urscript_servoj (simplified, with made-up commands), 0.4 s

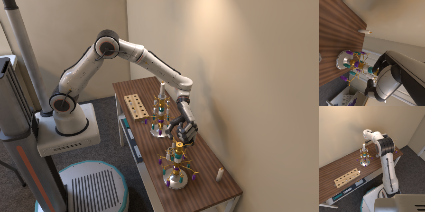R joints 14 35 93 -88 93 23, 503 -336 204, -77 -35 -53, 49 -86 -15, 15, tips 25 41 155, 24 93 157, 8 61 105, -14 57 94, -31 56 84. Torso joints 506. Base. Camera 170 -952 945, 30 74 -60, 93 -36 3
servoj([0.2402, 0.6107, 1.6236, -1.5435, 1.6152, 0.4006])
rq_move(226)
set_thumb([0.025, 0.041, 0.155])
set_index([0.024, 0.093, 0.157])
set_middle([0.008, 0.061, 0.105])
set_ring([-0.014, 0.057, 0.094])
set_little([-0.031, 0.056, 0.084])
set_torso([0.506])
set_base([0.000, 0.000, 0.0000])

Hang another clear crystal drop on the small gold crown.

servoj([0.2168, 0.6494, 1.5643, -1.5418, 1.6499, 0.3773])
set_index([0.025, 0.092, 0.157])
set_middle([0.008, 0.062, 0.105])
set_ring([-0.014, 0.058, 0.094])
